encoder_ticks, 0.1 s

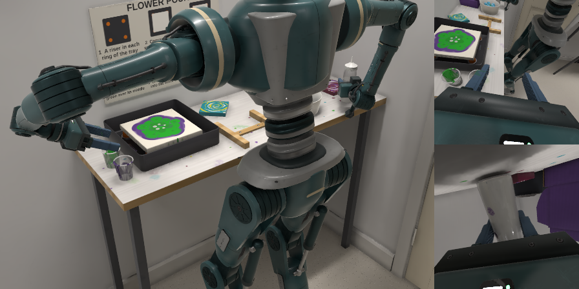R joints 31 83 -112 98 -51 -87 -16, 285 -599 77, 82 -57 -8, 57 82 1, 47. L joints 79 105 -109 102 -34 83 -120, 228 382 190, -11 -86 -49, -99 13 -1, 72. Torso joints 461. Base. Camera -763 720 758, 71 -48 -51, -57 -82 -3
2398,2998,774,3166,1473,1056,1864,47,2952,3237,807,3211,1661,2993,680,72,461,0,0,2048

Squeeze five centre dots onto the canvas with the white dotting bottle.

2397,2994,774,3164,1475,1057,1860,70,2952,3237,806,3210,1661,2994,679,72,461,0,0,2048
